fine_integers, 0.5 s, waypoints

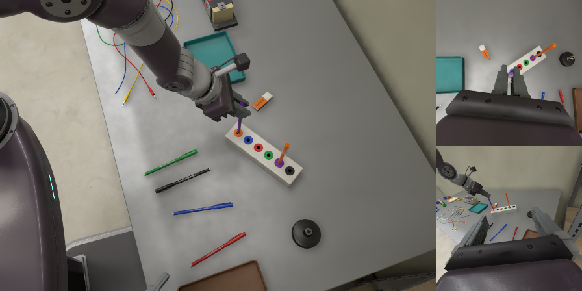R 313 -148 1065, 78 60 -18, 60 -80 -4, 94. L 516 206 983, 57 -7 -82, -13 -99 0, 13. Camera 364 -160 1721, 10 37 -92, 96 -26 0
31251,-14796,106521,-20247,-6386,-16637,9400,51620,20635,98283,29505,-1939,9403,1277

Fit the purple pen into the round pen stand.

31299,-14846,106505,-20250,-6391,-16642,9400,54349,12374,100606,29336,-2503,9408,0
